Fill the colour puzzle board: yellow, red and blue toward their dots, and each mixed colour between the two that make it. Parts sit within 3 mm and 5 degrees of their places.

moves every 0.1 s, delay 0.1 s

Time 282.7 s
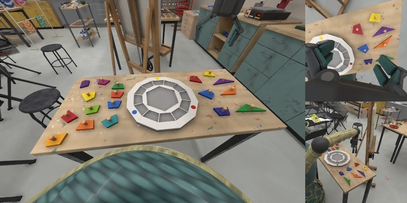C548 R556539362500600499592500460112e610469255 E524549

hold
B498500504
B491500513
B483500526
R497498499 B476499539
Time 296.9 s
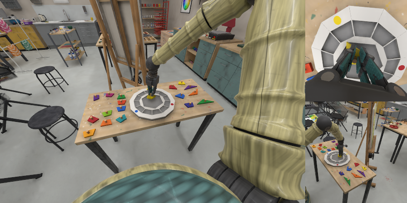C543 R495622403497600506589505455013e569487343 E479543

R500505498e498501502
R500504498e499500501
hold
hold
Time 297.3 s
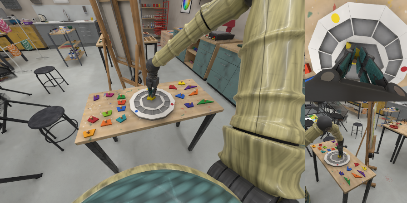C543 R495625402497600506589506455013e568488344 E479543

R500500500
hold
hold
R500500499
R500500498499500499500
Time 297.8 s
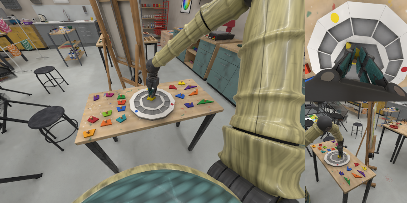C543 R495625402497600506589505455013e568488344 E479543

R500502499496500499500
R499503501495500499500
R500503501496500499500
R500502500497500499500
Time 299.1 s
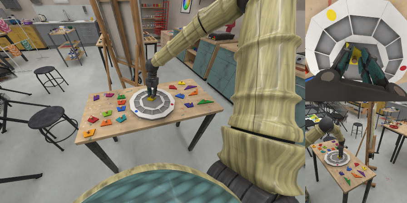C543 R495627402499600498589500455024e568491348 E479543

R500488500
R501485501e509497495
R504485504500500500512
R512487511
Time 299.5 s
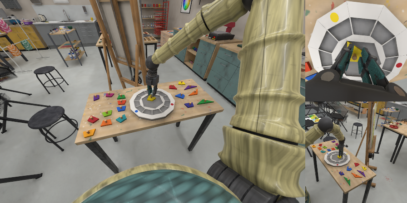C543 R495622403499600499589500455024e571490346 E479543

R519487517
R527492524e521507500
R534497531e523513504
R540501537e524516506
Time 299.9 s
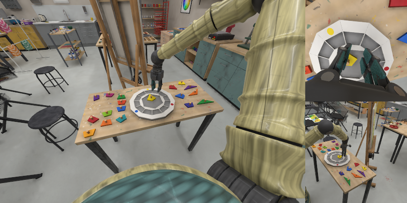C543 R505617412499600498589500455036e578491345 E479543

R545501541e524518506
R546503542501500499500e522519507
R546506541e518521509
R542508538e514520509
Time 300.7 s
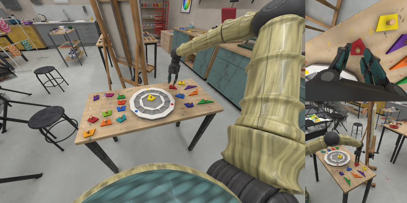C543 R540622443499600499589500455036e594508352 E479543

R506504506
hold
R499499500
hold
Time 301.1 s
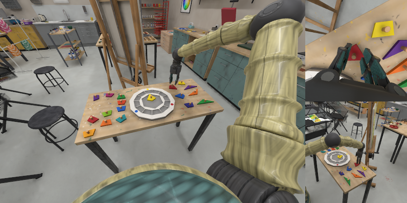C543 R542624446500600499589500455036e594511353 E479543

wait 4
R499499499
hold
hold
hold
R498506499
R498513499
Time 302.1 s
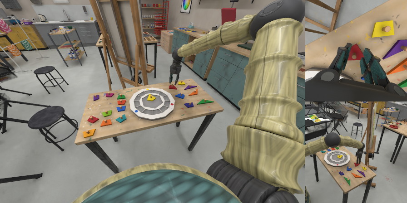C543 R542624446500600499589500455036e594511353 E479543

R498514499
R499511499
hold
R500501500
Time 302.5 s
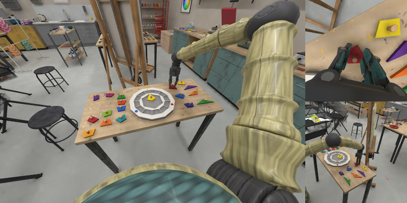C543 R542630446500600499589500455036e593512355 E479543

R500499500500500500464
hold
hold
hold
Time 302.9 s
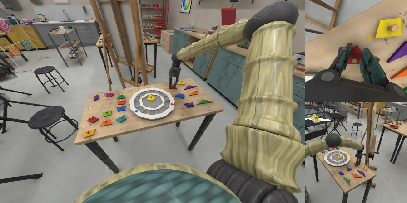C543 R542630446500600499589500455024e593513355 E479543

hold
hold
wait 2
R498492498
R496485495500499500500e504493494
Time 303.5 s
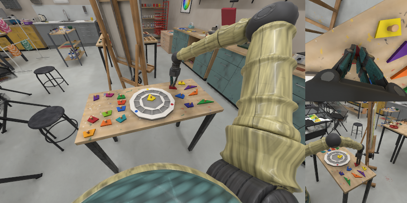C543 R542630446500600499589500455013e593513355 E479543

R492479489500498500500e504489491
R488477483500496500500e503485488
R482476476500494499500e502482486
R478477470500494499500
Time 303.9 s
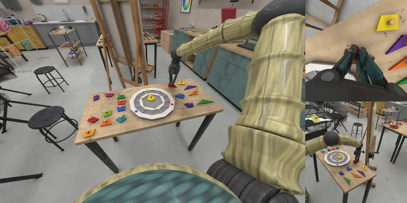C543 R538621440500600500591500460013e594508351 E479543

R474483464499493499500
R472491461498491499500e497485489
R470497460498491499500e496488491
R470499459499491499500e492487492
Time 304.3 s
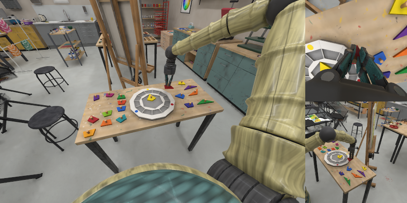C543 R526615424502600499596498471013e594499345 E479543

R469499458499491499500e489486493
R469499459498491498500e486487495
R472503462498492498500e484489498
R475508466498493498500e484492500
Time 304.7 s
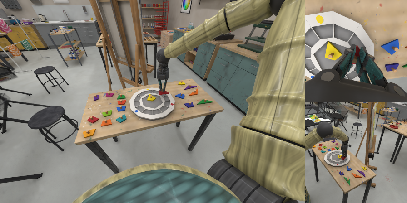C543 R513615406505600499599495484013e588493342 E479543

R479510472499494499500e484495502
R483511478499495499500e486497502
R488510485499497499500e489500504
R493510491499498500500
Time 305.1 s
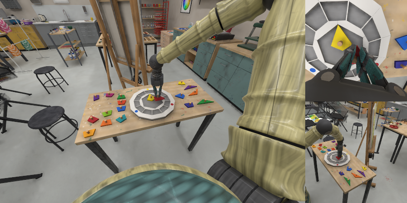C543 R505619394507600498599492493013e581489342 E479543

R497507496500499500500
R499504499
hold
R500500500
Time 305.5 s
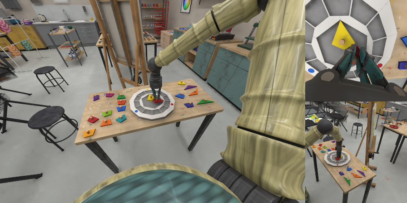C543 R504622393508600498600492494013e579490343 E479543

hold
hold
hold
R499502499499500500500
R499504499498500501500
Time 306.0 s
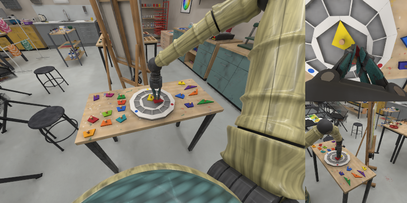C543 R504622393508600498600492494013e579490343 E479543

R498506500
R498506500
R498504500
hold
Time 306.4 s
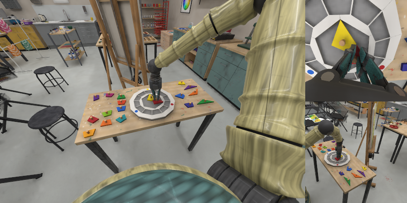C543 R503625393507600496600493494013e578492345 E479543

R500500500
hold
hold
R499500500
R498501500501499502500
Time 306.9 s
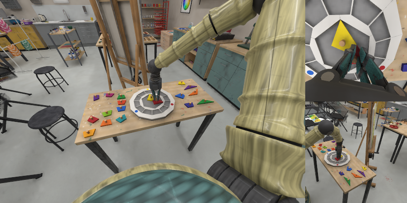C543 R503625393507600496600493494013e578492345 E479543

R499502500501499504500
R501502499501500505500
R502502499501500504500
R501502500501500503500
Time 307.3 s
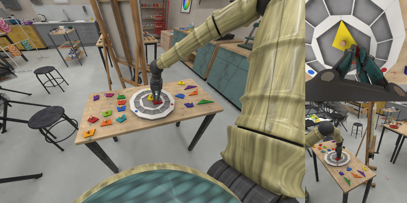C543 R503626393501600497600499495013e581493345 E479543

hold
hold
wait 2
R500500499500500500511
hold
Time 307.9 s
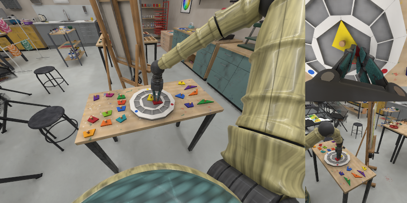C543 R503626393499600498600500495013e583493345 E479543

hold
R499500500
R499497500
R500491500e505499497
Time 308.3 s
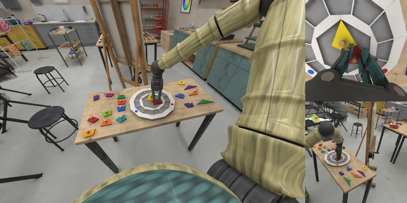C543 R503626393499600498600500495024e583493345 E479543

R500486500e507498495
R500486500
R504487502500498500512
R512486505500494500500
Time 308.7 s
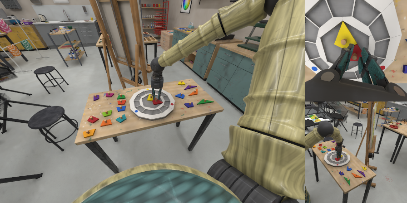C543 R503621393499600498600501495024e585492343 E479543

R521489509500489500500
R529496513500484500500e532515497
R537500516500479499500e538521498
R545500519500475499500e543524495
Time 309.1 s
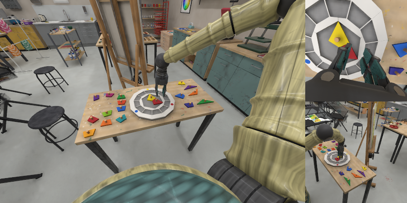C543 R512617397499600498599501511036e596495340 E479543

R549501520501473500500e544527493
R550504520501472499500e542528492
R547507520501474499500e536527493
R543510518500477499500e531525493
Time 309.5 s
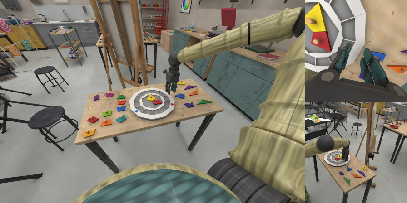C543 R532618405500600499587501550036e615507337 E479543

R536510514501480499500e524521494
R528510510501484499500e518516495
R518507507501490499500e511511497
R510505504500494499500
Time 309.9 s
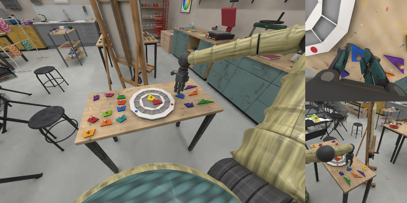C543 R549623412500600499567501574036e627518335 E479543

R504502501
R501500500
hold
hold
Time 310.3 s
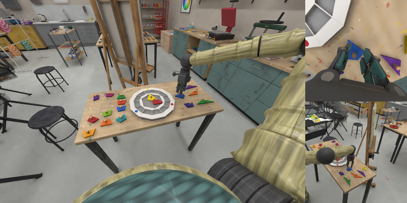C543 R552624413501600499563500577036e629519334 E479543

R499507499
R499514499
R499515500
R499511500
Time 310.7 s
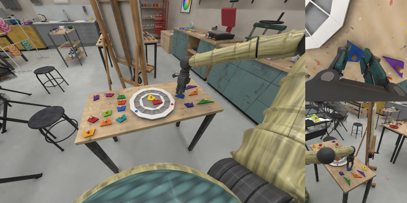C543 R552628413501600499563500577036e628520335 E479543

hold
hold
R500499499501500500464
hold
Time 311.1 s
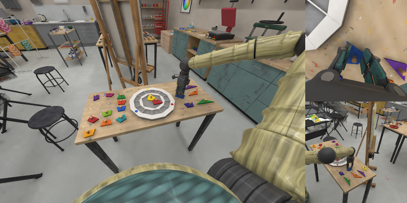C543 R552630413501600499563500577036e627520337 E479543

R499500500
hold
hold
hold
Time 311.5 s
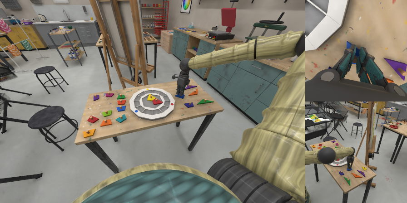C543 R552630413501600500563499577013e627520336 E479543

R498492499500499500500
R495484497500498500500e503498496
R488479494500496500500
R481478492499494500500
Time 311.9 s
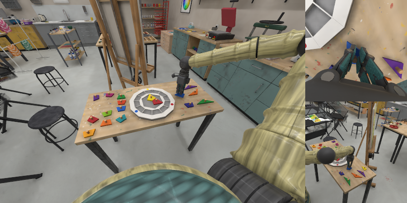C543 R550626412501600500562499579013e628520335 E479543

R472477489499492500500
R465477486500489500500e487487503
R460483482500487501500e484489506
R455490481499485501500e480490510
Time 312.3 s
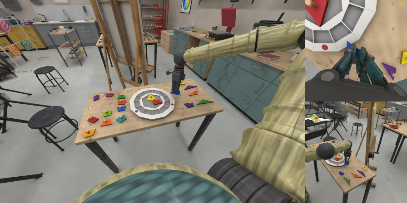C543 R537616407501600500550499587013e624514336 E479543

R453496480499485501500e477491513
R453499480499485502500e477493513
R453500480499485503500e476494514
R453500480499485503500e475495514
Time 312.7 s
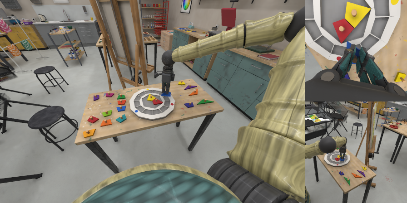C543 R517614398499600499528501596013e613509341 E479543

R454500480499485502500e474496515
R455500481499485502500e474498515
R459500483499486503500
R464500485498488503500
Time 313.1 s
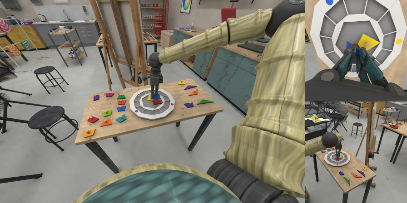C543 R497614390497600497505503600013e600507348 E479543

R472503488498491502500
R479507491499493502500
R487509495
R495510497500498501500
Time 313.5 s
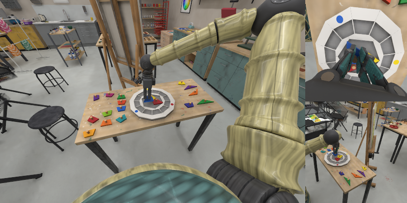C543 R486616385495600495492505600013e591507352 E479543

R498511498e498508506
R499510500
R500507501
R500504500
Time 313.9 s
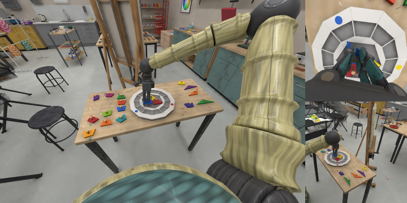C543 R485621384495600495491505599013e590509354 E479543

R500502499
hold
hold
hold
R501502500499500499500
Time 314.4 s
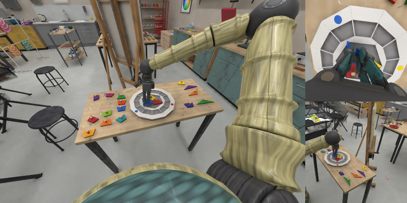C543 R485622384495600495491505600013e589509355 E479543

R502505501
R501506501499500499500
R501505501
R501503501
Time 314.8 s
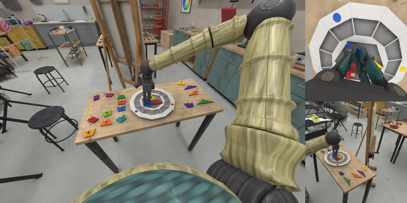C543 R486624385496600493491506599013e589510355 E479543

R500502500
hold
hold
hold
R500500500501500500500
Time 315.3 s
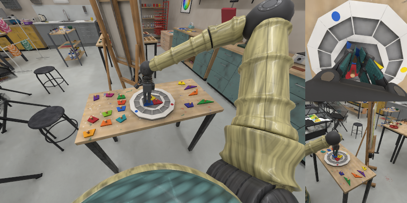C543 R486625385496600493491506599013e588510356 E479543

R500501500502500499500
R500502500503500497500
R499503499503500496500
R498503499503500497500
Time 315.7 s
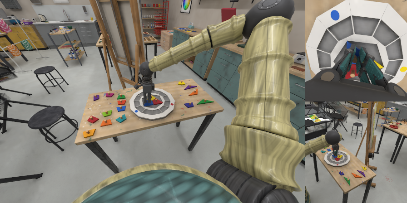C543 R486626385498600496491504600013e587509355 E479543

R499502499502500498500
hold
hold
R500501500500500500511
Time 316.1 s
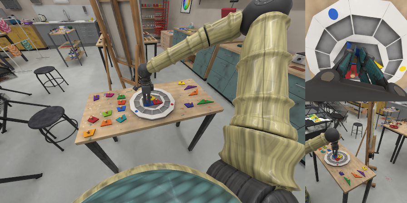C543 R486626385501600499491501600013e583507355 E479543

hold
hold
hold
R499498499
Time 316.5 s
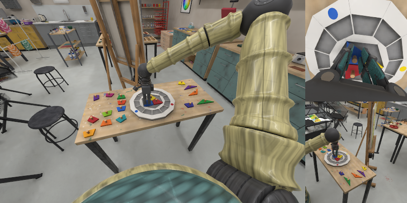C543 R486627385501600499491501600024e583507355 E479543

R499493499
R500488500
R502486502e507499496
R505486504500499500512
